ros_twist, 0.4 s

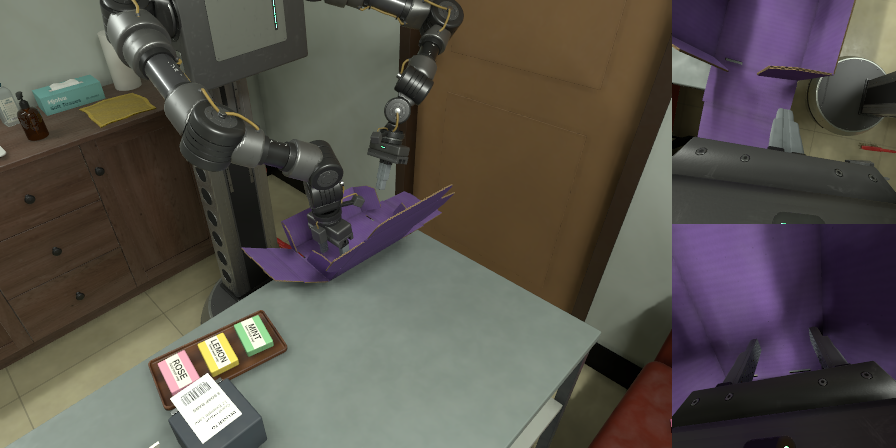R 481 -74 796, 0 10 -100, 100 0 0, 68. L 398 183 844, 11 -42 -90, -99 1 -13, 0. Base. Camera 1193 -676 1609, -60 52 -61, 68 73 -5

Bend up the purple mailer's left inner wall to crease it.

right_twist: {linear: {x: 0.000, y: 0.000, z: 0.000}, angular: {x: 0.00, y: 0.00, z: 0.00}}
right_gripper: {position: 0.068}
left_twist: {linear: {x: -0.010, y: 0.074, z: 0.004}, angular: {x: 0.00, y: -0.01, z: 0.00}}
left_gripper: {position: 0.000}
cmd_vel: {linear: {x: 0.000, y: 0.000}, angular: {z: 0.000}}
